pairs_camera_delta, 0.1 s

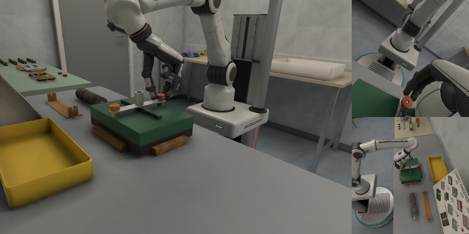R -52 -79 790, -3 94 35, 80 -18 57, 26, tips 23 44 176, 34 92 178, 9 90 177, -15 61 80, -31 59 72. Camera 1145, 4 -93 -35

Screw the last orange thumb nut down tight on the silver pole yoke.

position x=+2 y=+0 z=+0 rotation rx=+1.2 ry=-22.1 rz=-8.0 grip=+14 thumb thumb_x=-1 thumb_y=-8 thumb_z=+0 index index_x=+0 index_y=+5 index_z=+0 middle middle_x=+0 middle_y=+8 middle_z=+0 ring ring_x=+1 ring_y=-4 ring_z=+5 little little_x=+0 little_y=+0 little_z=+4
